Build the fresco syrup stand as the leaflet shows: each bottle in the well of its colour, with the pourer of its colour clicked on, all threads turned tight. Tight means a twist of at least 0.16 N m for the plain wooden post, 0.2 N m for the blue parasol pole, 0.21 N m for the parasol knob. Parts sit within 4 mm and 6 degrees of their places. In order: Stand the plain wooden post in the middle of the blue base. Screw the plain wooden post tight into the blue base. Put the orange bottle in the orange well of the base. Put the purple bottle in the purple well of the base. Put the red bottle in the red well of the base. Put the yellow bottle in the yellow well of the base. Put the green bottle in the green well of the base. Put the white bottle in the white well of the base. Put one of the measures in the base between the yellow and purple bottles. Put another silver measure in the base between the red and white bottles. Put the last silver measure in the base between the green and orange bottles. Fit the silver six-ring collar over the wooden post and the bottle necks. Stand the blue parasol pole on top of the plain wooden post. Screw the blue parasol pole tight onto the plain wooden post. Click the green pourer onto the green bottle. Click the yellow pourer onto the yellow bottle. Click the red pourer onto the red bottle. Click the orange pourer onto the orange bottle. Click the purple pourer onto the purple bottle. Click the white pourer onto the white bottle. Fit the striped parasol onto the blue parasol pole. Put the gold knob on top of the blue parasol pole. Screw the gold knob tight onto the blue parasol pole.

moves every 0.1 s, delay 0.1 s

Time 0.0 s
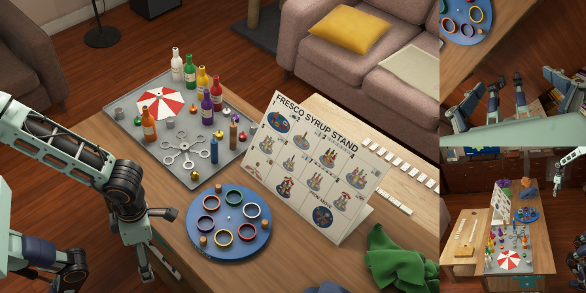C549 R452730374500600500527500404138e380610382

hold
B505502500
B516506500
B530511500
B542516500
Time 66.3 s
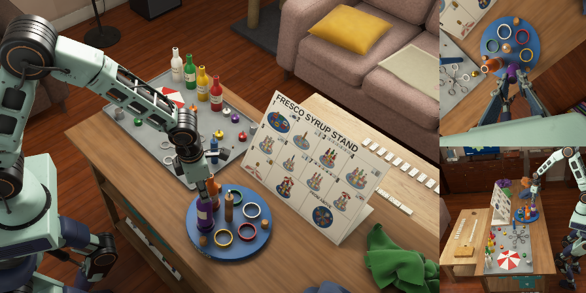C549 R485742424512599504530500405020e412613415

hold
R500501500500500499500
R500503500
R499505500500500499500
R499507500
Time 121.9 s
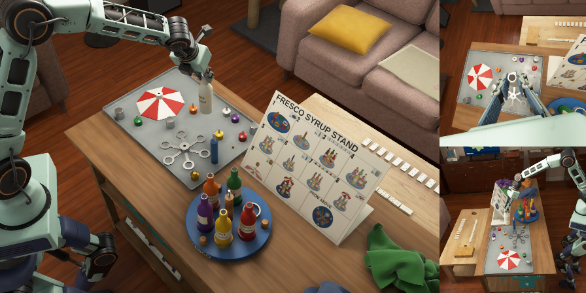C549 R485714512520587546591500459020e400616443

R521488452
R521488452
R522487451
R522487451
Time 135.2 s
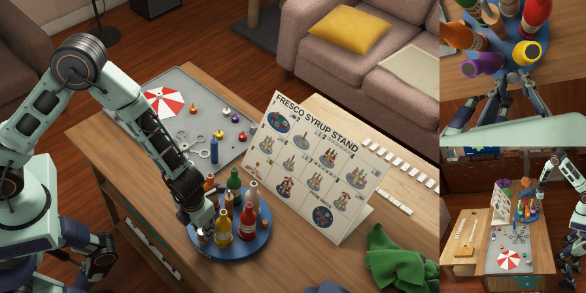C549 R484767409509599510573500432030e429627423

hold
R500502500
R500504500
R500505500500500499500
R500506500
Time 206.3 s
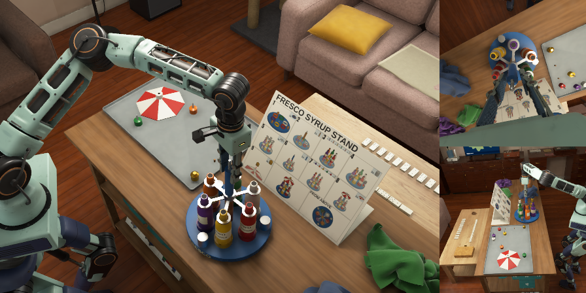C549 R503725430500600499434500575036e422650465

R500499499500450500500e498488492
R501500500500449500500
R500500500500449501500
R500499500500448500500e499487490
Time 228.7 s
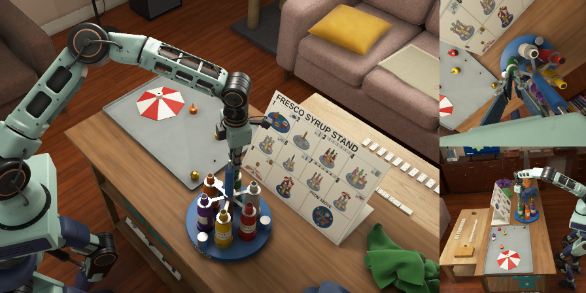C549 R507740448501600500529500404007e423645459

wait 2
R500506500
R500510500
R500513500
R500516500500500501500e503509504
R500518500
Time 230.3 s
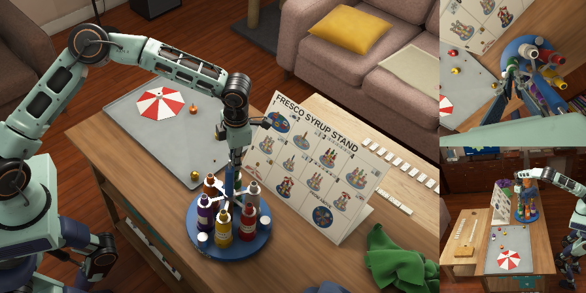C549 R507739448500600500529500404007e423645459

hold
hold
hold
R500503500
R500505500500500500519
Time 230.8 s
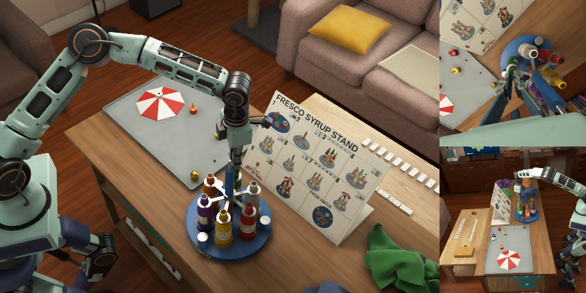C549 R507739448500600500529500404007e423645459

hold
hold
hold
hold
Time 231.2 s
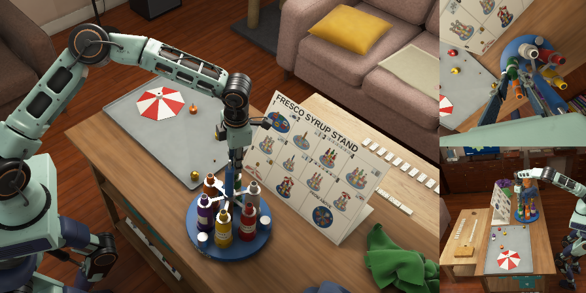C549 R507740448500600500529500404026e424645459

hold
hold
R500489500
R500476501
R499463503e492488497
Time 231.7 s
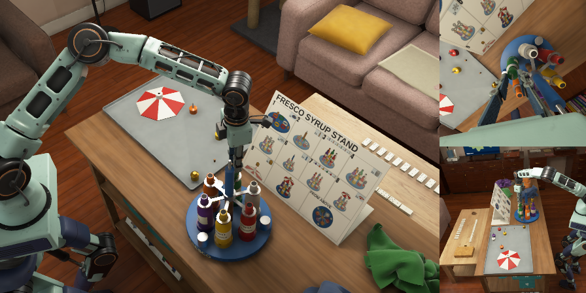C549 R507737448500600500529500404026e423644459

R498460508500499500500e490488499
R495480526500495499500e488494506
R491508542501492498500e486502515
R490524551501491497500
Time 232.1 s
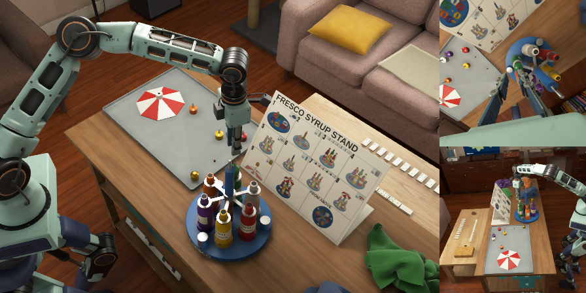C549 R505727459502600501535500406026e417640461

R491527548501492497500
R491528547501492498500
R491529548501491498500
R490528547502491497500e490514517
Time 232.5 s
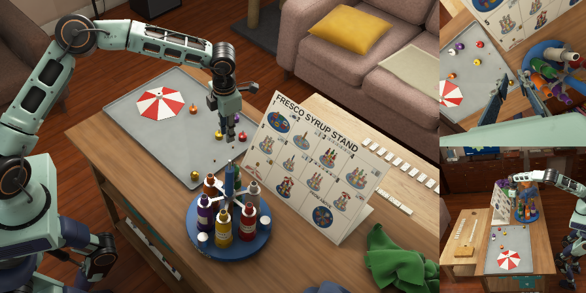C549 R501739480505600502547499412026e413645468

R490528547502492497500e490517518
R490528548502492497500e493518516
R491528548502492498500e495519514
R491528546502492498500e496520513
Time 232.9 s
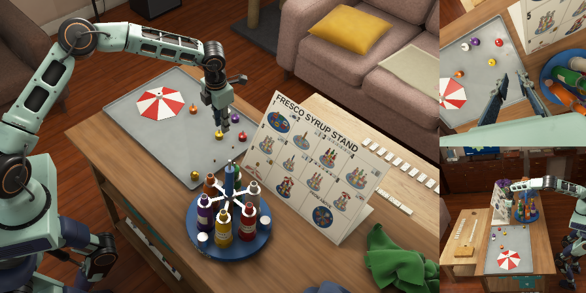C549 R497750498508600505556500417026e410651474

R492528543502492498500e497520511
R494527536502493498500e499521510
R496525526502495498500
R499520514
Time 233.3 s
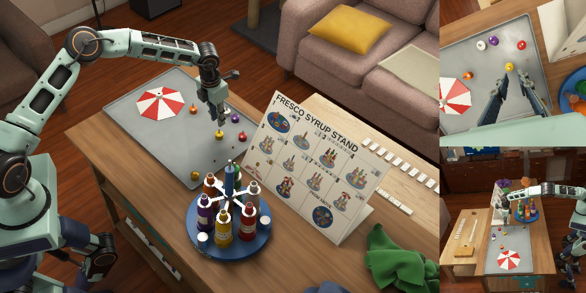C549 R493763516510599508565500424026e409663480

R500515505
R501508501
hold
hold
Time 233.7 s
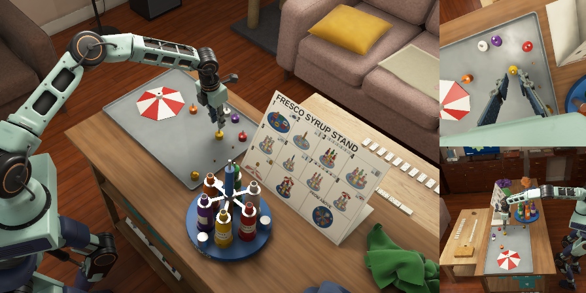C549 R493767518511599509566500425026e410665481

hold
hold
R501511500
R502522501
R503525502
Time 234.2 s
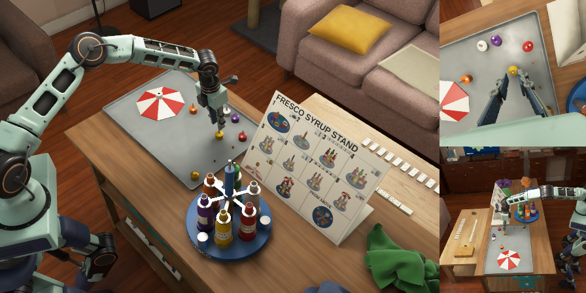C549 R493771518511599509566500425026e411666481

R502519502
R501515501
R501511501
R501506500
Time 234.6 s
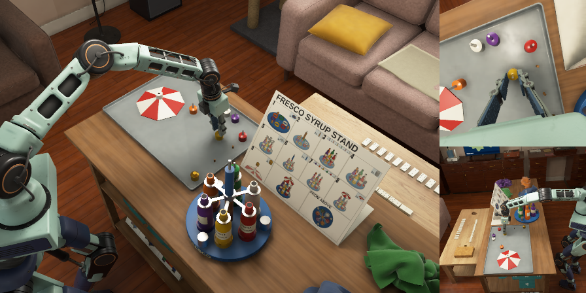C549 R494779518511599509566500425026e413672481

hold
hold
R500500501500500500474
hold
R500500500
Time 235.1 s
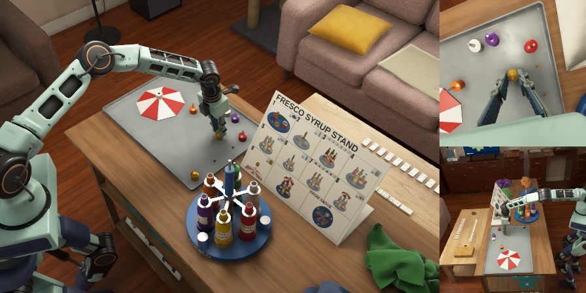C549 R494780519511599509566500425025e414673481

hold
hold
hold
hold
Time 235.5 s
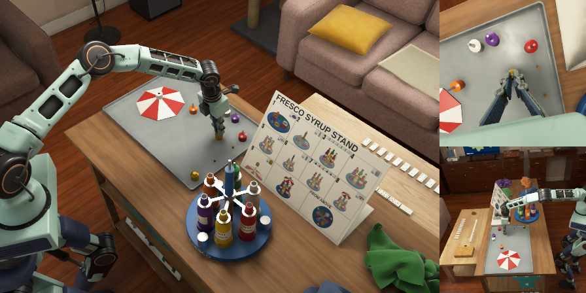C549 R494780519511599509566500425007e414673481

hold
R499489499
R496477497e492483500
R490465492e484472500
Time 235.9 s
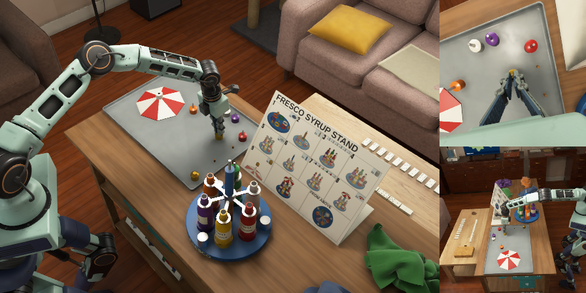C549 R494778518511599509566500425007e413672481

R485458487e480464498
R482454482e477460495
R482455478499501501500e477461492
R481457475499502501500e477461489
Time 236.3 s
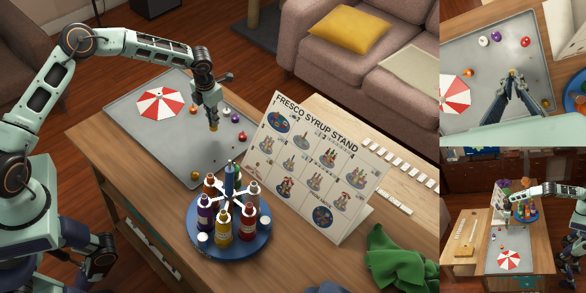C549 R489761513511599510566500425007e405657480

R481459471499502501500e477463487
R481462466499503501500
R482467463499504501500
R484474459499505501500
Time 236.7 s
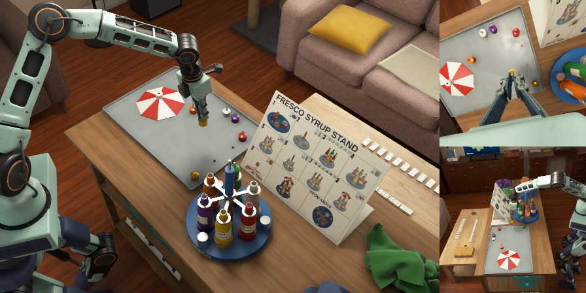C549 R480742501511599510563500422007e394639474

R485480454499506501500
R488486449499507500500e487477481
R490491448499508500500e490482483
R493494448499509501500e495485483
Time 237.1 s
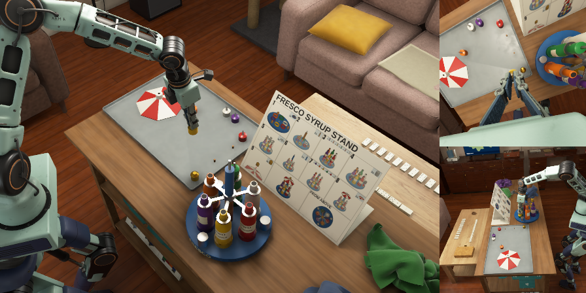C549 R474733481512599509556500417007e387626464

R497495448499509501500e500487484
R502496447499509500500e505490485
R506496447499509500500e508492486
R511495448499509500500e514496488
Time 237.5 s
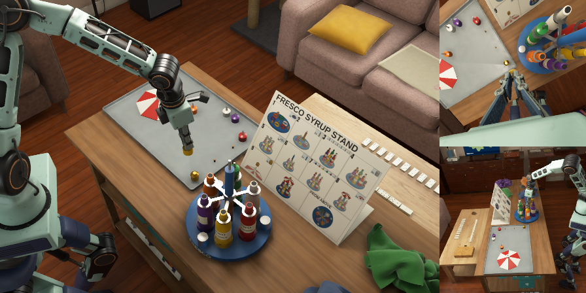C549 R473731458513599507544500410007e386620456

R517495450499510500500e519500491
R523495452499510500500e525504494
R527495455500509500500e529508495
R531496457500509500500
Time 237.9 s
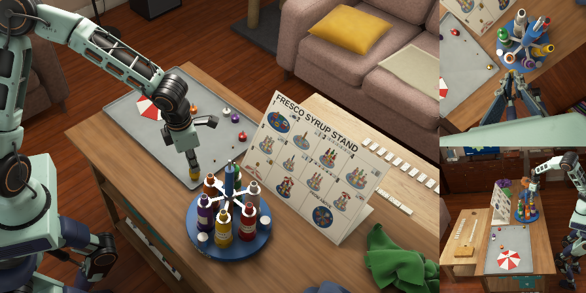C549 R481728433513599504529500404007e398620451

R532498459499510500500
R530502463499509499500
R526506469500507499500
R517509479500505499500
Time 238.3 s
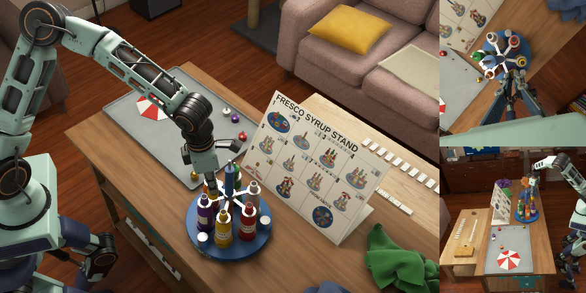C549 R493728418513599502517500401007e410624448

R510511489e514510500
R504508496
R501503499
hold
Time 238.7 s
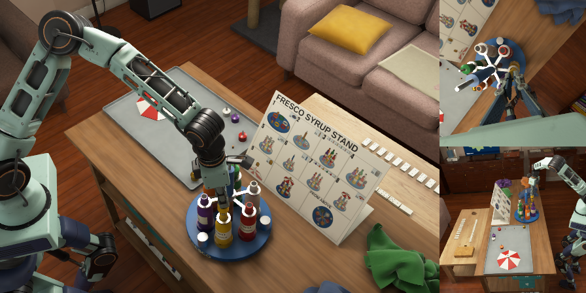C549 R499732412514599502513500401007e417628447

hold
hold
R500502500
R499505500
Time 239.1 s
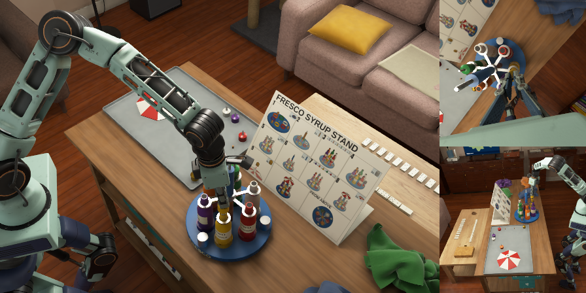C549 R499732412514599502513500401007e417628447

R499508500
R500509500500501499500
R501508500
R500507501
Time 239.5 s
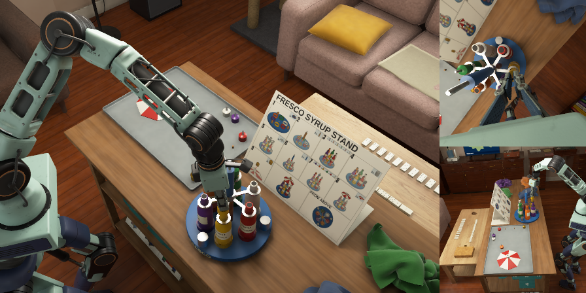C549 R499735411515599502512500401007e418629447

R500508500
R500509500
R500508500
R500506500
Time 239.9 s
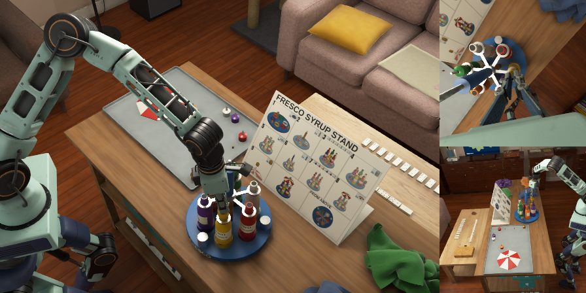C549 R499739412515599502512500401007e419630448

hold
hold
R500506500
R500510500
R501513500
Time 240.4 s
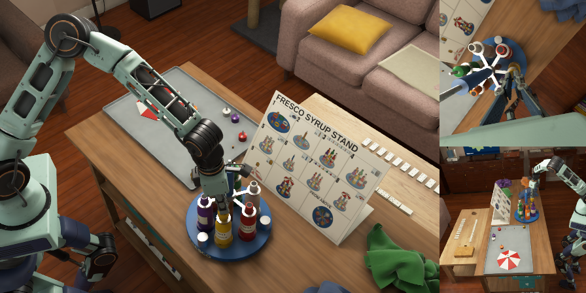C549 R499739412515599502512500401007e420630447

R501517500
R501519501
R499519501
R499520501
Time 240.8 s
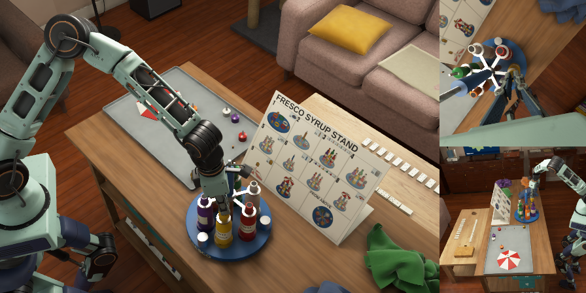C549 R499740411516599502512500401007e420631447

R499519501
R499514501
R498507501e501505505
R498502501e500503505
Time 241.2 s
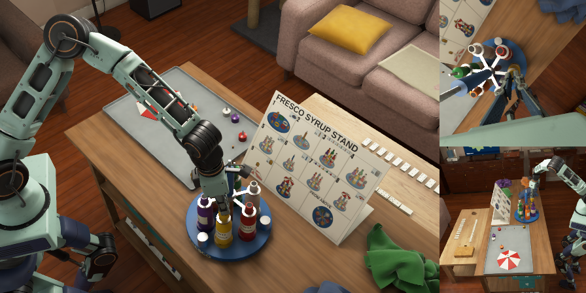C549 R499740411516599502512500401007e420630447

R499497501
R499496500
hold
hold
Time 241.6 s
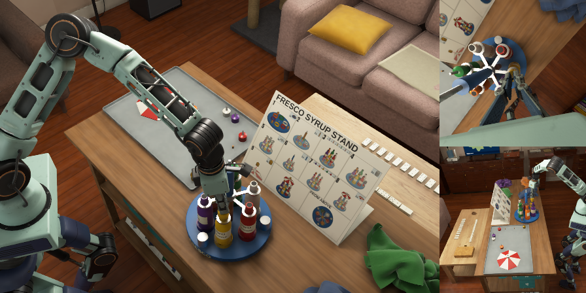C549 R499739412515599502512500401007e419630448

hold
hold
R500502500
R500505500500500500519
hold
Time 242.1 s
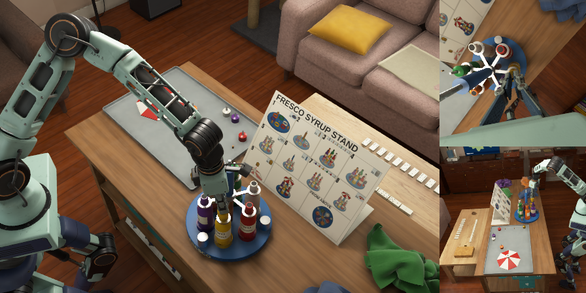C549 R499739412515599502512500401007e419630448

hold
hold
R501501500
hold
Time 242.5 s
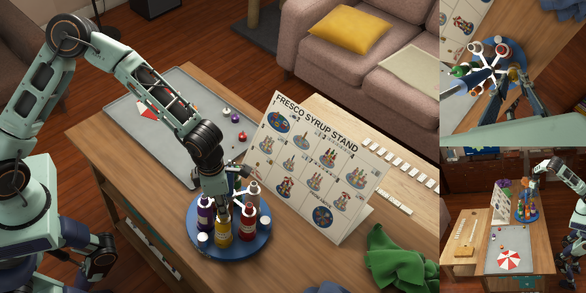C549 R499740412515599502512500401026e419631448

hold
hold
hold
R500490500
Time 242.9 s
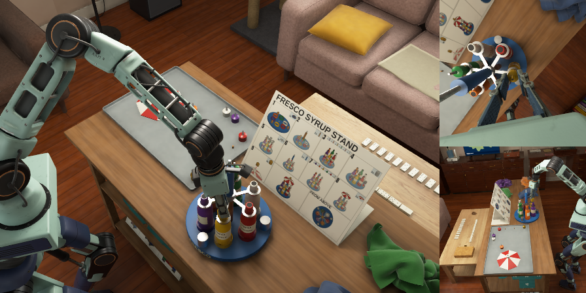C549 R499740412515599502512500401026e420631448

R499479501
R496469509500498500500
R493467520500496500500
R489479533500494499500e474489510
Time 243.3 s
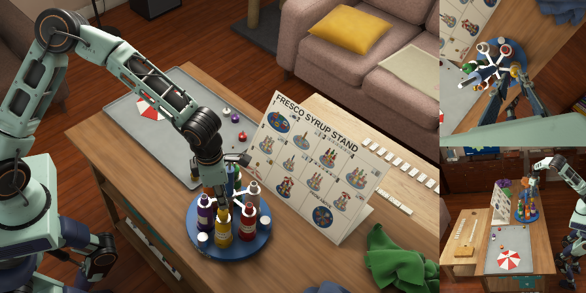C549 R498730414515599502514500401026e415627447

R486496543500493499500
R485510547500492499500
R486516547500492499500
R490518548501492499500e486505515
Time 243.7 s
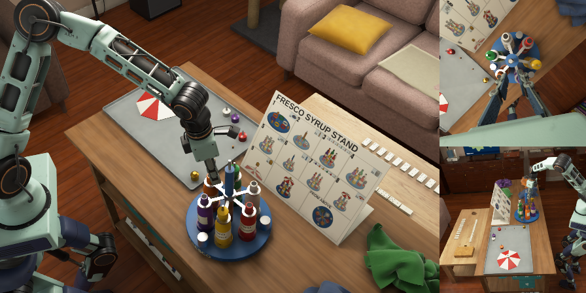C549 R491730435517598504526499404026e402623453

R495518548501492499500e492509516
R500518548501492499500e496511516
R503517548501493499500e500512516
R507517549501493499500e503515517
